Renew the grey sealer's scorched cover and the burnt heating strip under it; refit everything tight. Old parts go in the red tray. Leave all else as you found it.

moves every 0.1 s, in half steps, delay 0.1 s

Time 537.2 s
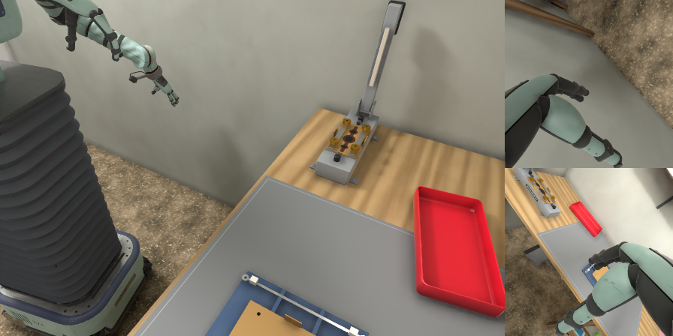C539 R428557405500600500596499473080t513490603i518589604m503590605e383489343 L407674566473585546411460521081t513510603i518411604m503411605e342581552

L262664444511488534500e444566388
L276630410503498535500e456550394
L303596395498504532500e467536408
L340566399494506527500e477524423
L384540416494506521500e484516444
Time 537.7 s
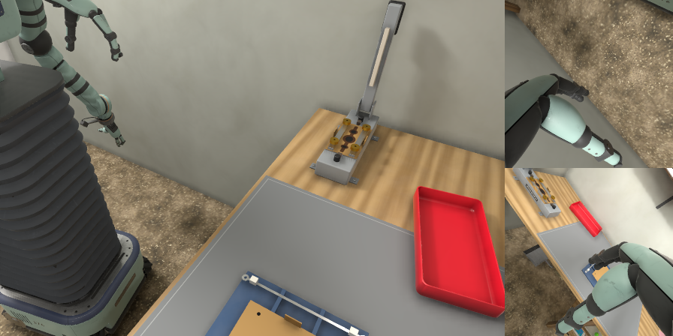C539 R428557404501600500596499473080t513490603i518589604m503590605e384489343 L348711548447570548426434515081t513510603i518411604m503411605e328597524

L431520445496504514500e491508467
L471506476e497504486
Le499500496
hold
hold
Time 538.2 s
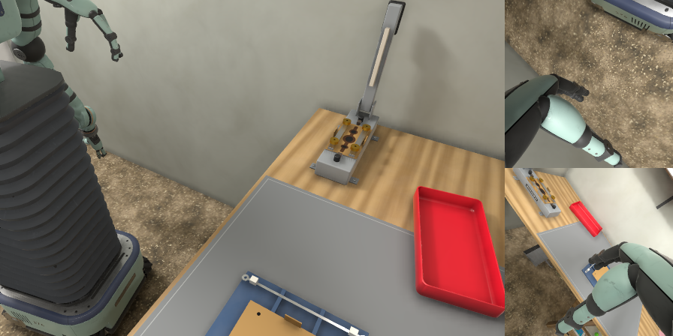C539 R428557404500600500596499473080t513490603i518589604m503590605e384489343 L335715538443567548433429519081t513510603i518411604m503411605e326599515

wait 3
L498496501
hold
L500496500
L500496500
hold
R497498499503500501500
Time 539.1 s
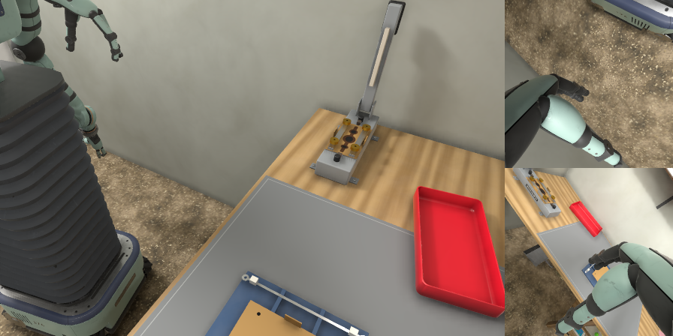C539 R428557404500600500596499473080t513490603i518589604m503590605e384489343 L335715538443567548433429519081t513510603i518411604m503411605e325599515

R497502503503500503500
R492508513509500508500
R485516524518502515500
R478524535526502521500
R472526547534504527500e516540492
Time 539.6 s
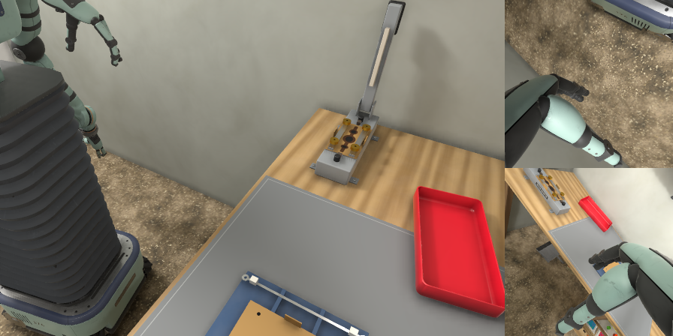C539 R426560409492599510596511472080t513490603i518589604m503590605e385492342 L335715538443567548433429519081t513510603i518411604m503411605e325599515

R465526560543506534500e518550492
R461520572552508542500e521568487
R457510580561512549500e518582484
R457492586571518554500e515594480
R463470586577522561500e508602479
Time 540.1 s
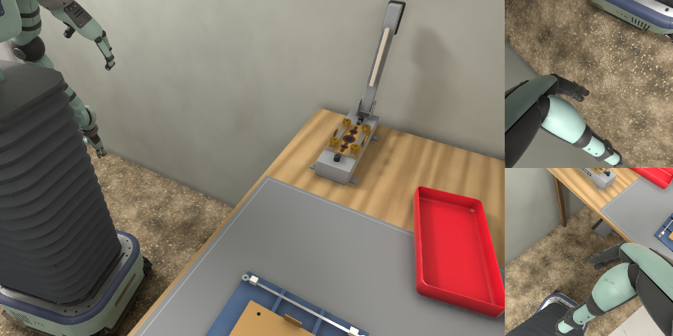C539 R415565429460575554580556481080t513490603i518589604m503590605e390508340 L335715538443567548433429519081t513510603i518411604m503411605e325599515

R478444579585528566500e499614479
R502418563592536575500e490624482
R531402536597544584500e480636485
R563390506606554596500e467642490
R581396484607558606500e461640503
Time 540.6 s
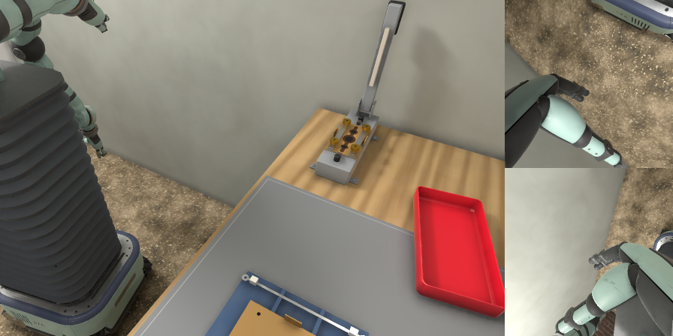C539 R416542447468479592525592530080t513490603i518589604m503590605e390539335 L335715538443567548433429519081t513510603i518411604m503411605e325599515

R581412471601554612500e461622517
R572436463595544614500
R564458451597534613500
R559478438601526614500
R550494429606518608500e465578541
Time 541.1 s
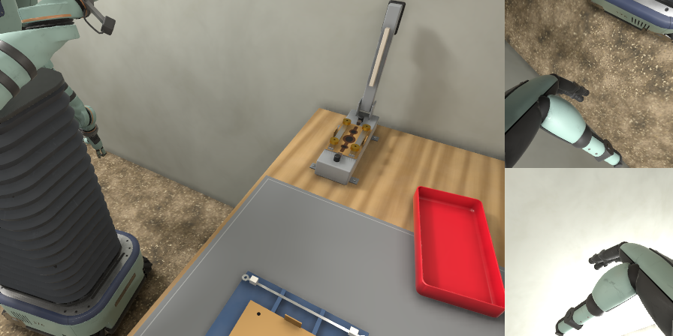C539 R440522436562429535479528594080t513490603i518589604m503590605e381568340 L335715538443567548433429519081t513510603i518411604m503411605e325599515

R535506423609514599500e468566542
R518514422614512589500e468558544
R508528422617512579500e469554546
R503542415618516570500e468550544
R503564406612526564500e466546543
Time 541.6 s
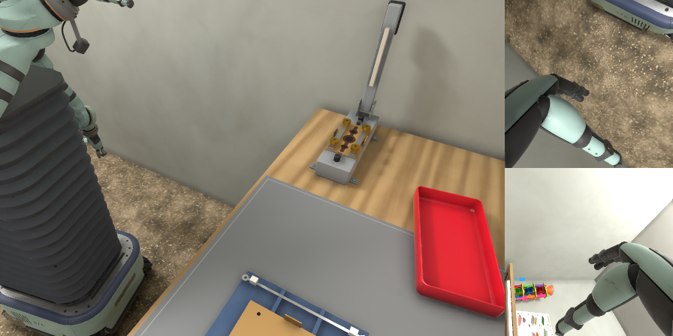C539 R448530413599500484511425565080t513490603i518589604m503590605e372585350 L335715538443567548433429519081t513510603i518411604m503411605e325599515

R506592397601538563500e462544544
R503620389589546565500e460542543
R490636394575550566500e458538539
R472640404563552563500e458532539
R456632418551552559500e460528539
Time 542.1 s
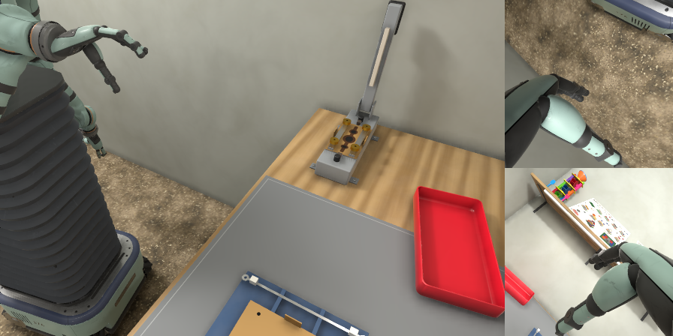C539 R447563385568571481567429478080t513490603i518589604m503590605e361596360 L335715538443567548433429519081t513510603i518411604m503411605e325599515

R446620432543550553500e464524537
R439604442535546549500e468520536
R436588454527540544500e471516533
R437574462521534539500e473514528
R443560468518530534500e478512524
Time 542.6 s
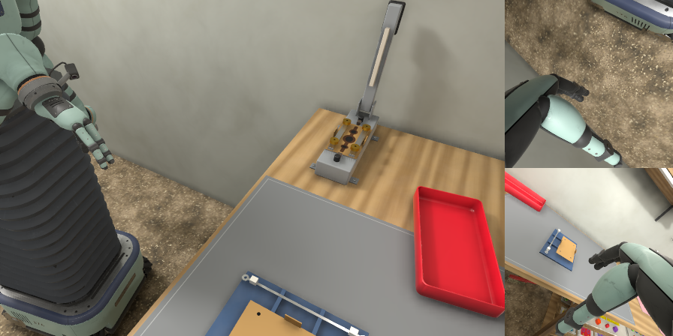C539 R430593369523597492569478431080t513490603i518589604m503590605e350603368 L335715538443567548433429519081t513510603i518411604m503411605e325599515

R449548475513526527500e482508523
R458536480508520523500e485506518
R468524485506514517500e490504514
R478516491504510511500e492504509
R490508495e496502506
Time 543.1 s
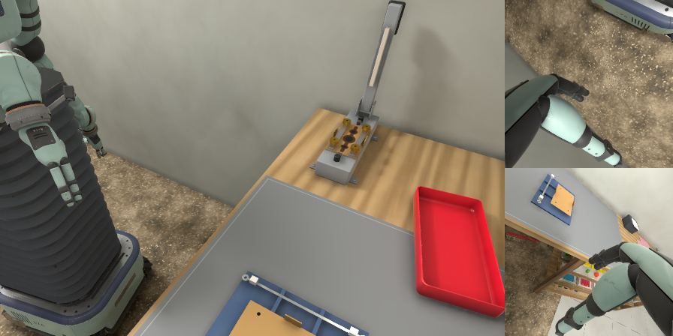C539 R418605364502600500557499418080t513490603i518589604m503590605e345605373 L335715538443567548433429519081t513510603i518411604m503411605e325599515

R497500497e499500503
hold
hold
R500498500
hold
hold
R500496500
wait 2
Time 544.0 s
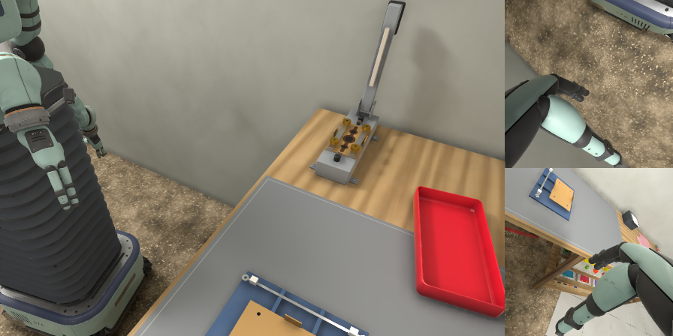C539 R417605364500600500556500417080t513490603i518589604m503590605e345605374 L335715538443567548433429519081t513510603i518411604m503411605e325599515

hold
hold
Ri501500500
Ri502500500m501500500
Rm502500500
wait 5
B502501501
B508503504
B516505508
